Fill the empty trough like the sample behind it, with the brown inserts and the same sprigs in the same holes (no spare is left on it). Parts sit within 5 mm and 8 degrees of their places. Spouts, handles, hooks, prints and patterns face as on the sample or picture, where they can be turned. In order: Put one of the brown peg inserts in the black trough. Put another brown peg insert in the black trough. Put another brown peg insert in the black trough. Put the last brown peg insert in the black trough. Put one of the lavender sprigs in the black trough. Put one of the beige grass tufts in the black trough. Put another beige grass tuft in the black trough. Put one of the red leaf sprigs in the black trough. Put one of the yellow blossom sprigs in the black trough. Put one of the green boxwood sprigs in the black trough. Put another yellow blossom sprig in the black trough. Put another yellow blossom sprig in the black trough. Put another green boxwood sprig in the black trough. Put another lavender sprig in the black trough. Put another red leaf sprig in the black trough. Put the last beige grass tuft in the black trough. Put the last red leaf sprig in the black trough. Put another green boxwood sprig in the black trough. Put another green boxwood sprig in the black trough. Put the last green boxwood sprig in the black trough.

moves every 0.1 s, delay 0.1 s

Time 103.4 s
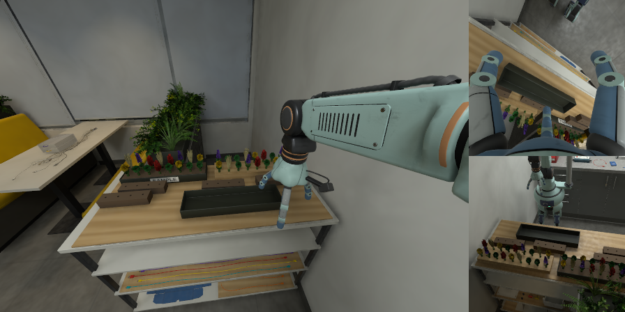C533 R536589328500600501402500480142t500418647i571541647m429541647e550512244

hold
B501501500
B503504499
B505509499
B508513498
B511518498
B513521497
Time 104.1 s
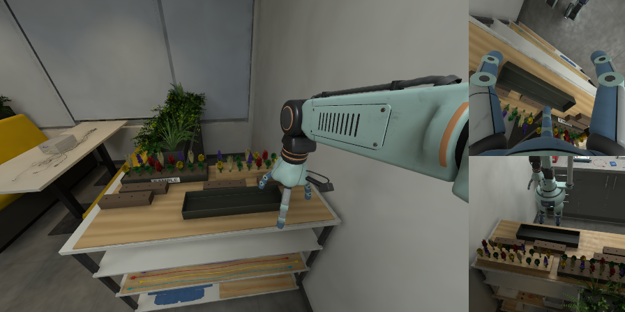C533 R536589329500600501402500480142t500418647i571541647m429541647e550512244

B515525496
B517528496
B519531496
B521533495
B522535495
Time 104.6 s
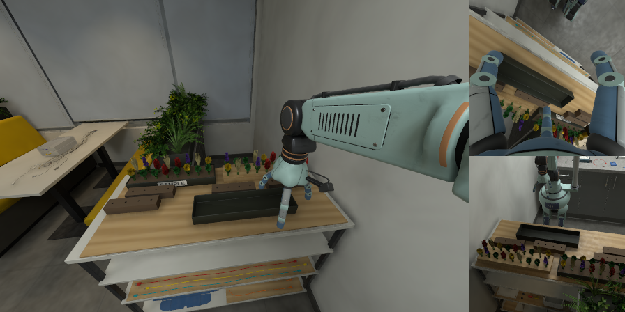C533 R536589329500600501402500480142t500418647i571541647m429541647e550512244

B522536495
B523537495
B523537495
B523537494
B523537494
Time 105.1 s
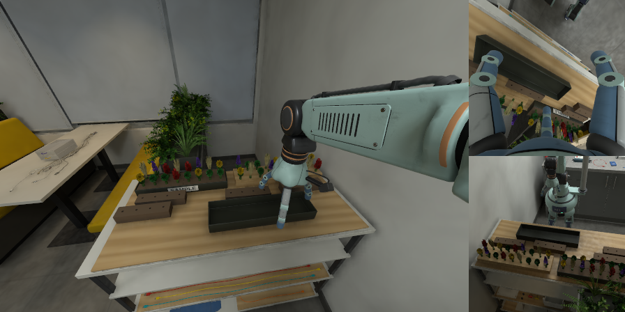C533 R536589328500600501402500480142t500418647i571541647m429541647e550512244

B522535495
B521534496
B520532496
B518529496
B516526496
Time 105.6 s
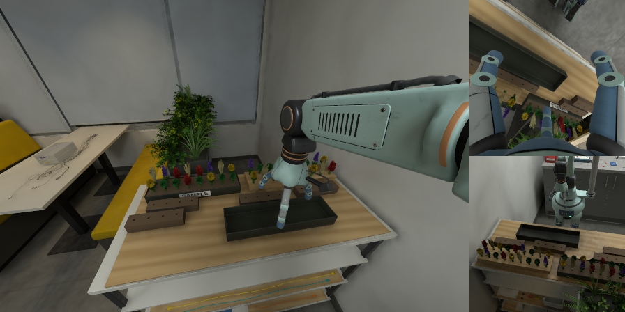C533 R536589328500600501402500480142t500418647i571541647m429541647e550512244

B514523496
B512520497
B510516498
B507511498
B504506499
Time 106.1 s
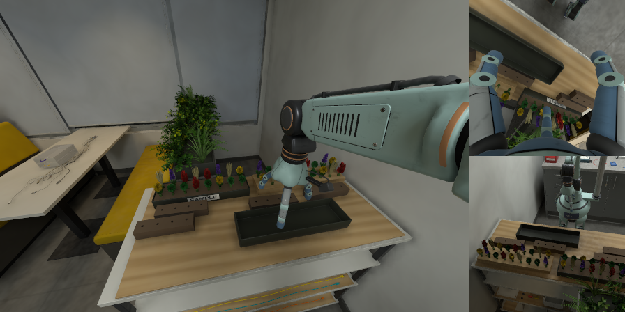C533 R536589328500600501402500480142t500418647i571541647m429541647e551512244

hold
hold
hold
hold
hold
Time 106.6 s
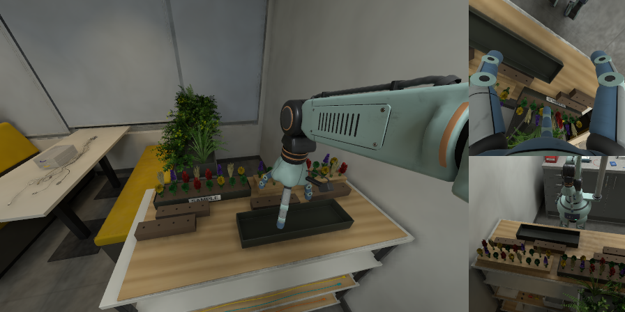C533 R536589328500600501402500480142t500418647i571541647m429541647e550512244

R491502505500502500500t500512500i490494500m510494500
R481505512500503500500
R469508519500505500500t500510499i491495499m509495499
R460510523499507500500t500507499i491495499m509495499
R455512524499508500500t500506500i490495500m510495500
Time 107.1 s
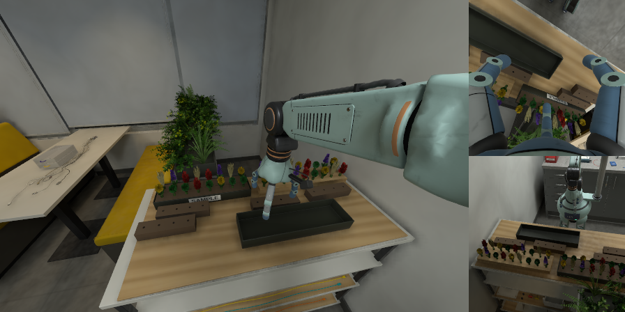C533 R525592334500600500401500486122t500431647i560534647m440534647e549513250

R452513525500508500500t500506500i491495500m509495500
R451513523501508501500t500506500i495497500m505497500
R450514521500508501500t500507500i497498500m503498500
R449515517500508501500t500500501i494497500m506497500
R449517514500508500500t500509501i482490499m518490499
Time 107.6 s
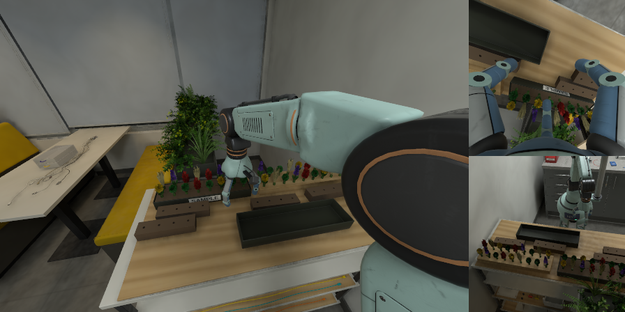C533 R499599346501600499400501501100t500441647i550529647m450529647e539519270

R449518510501507500500t500500499i498499500m502499500
R448519506501507501500t500502499i506503500m494503500
R448519501501507501500i510505500m490505500
R449520497500507501500
R450521494500507501500
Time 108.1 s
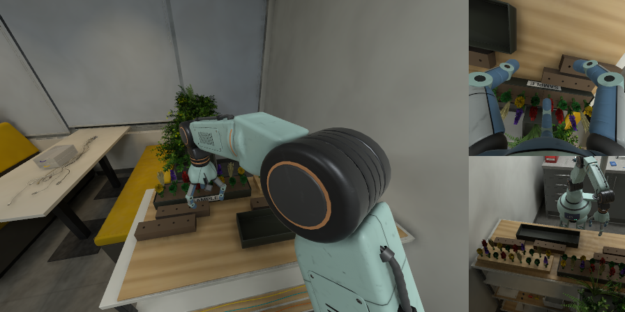C533 R470609349501600499401501515096t500443646i548528647m452528647e524528282

R450521493501507501500
R449522491501507501500
R449522489500506501500
R450523488500506500500
R453524488501506500500
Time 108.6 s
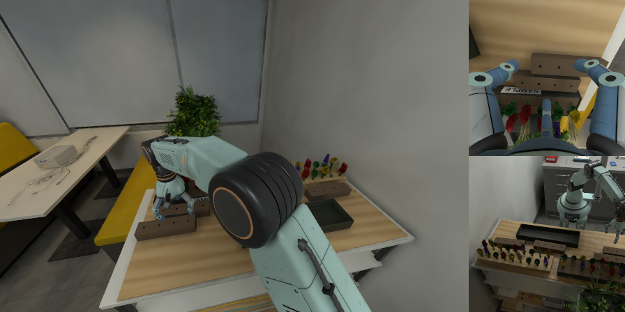C533 R443621344501600499404501528097t500443646i549528646m451528646e507540287

R465529490501505501500
R477533494500503501500
R489527498500501501500
R496518499
R500509499
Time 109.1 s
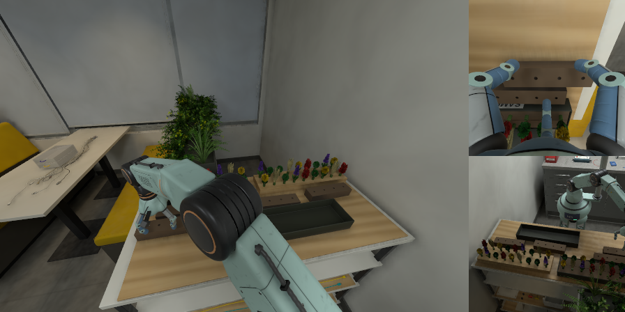C533 R429636341501600500406501534097t500443646i549528646m451528646e495552289

hold
hold
hold
hold
R499507505
R498515509
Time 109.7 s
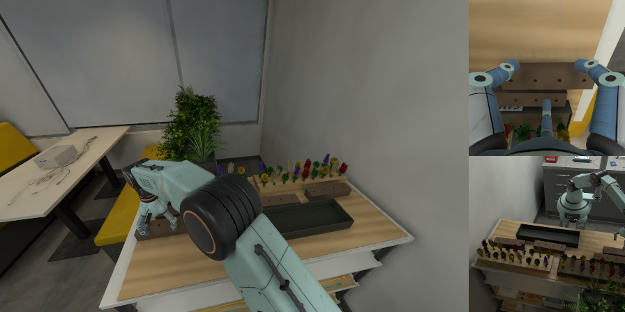C533 R428637341500600500406500534097t500443646i549528646m451528646e495552289

R498520508
R498521505
R499518502
R500512501
R500506501
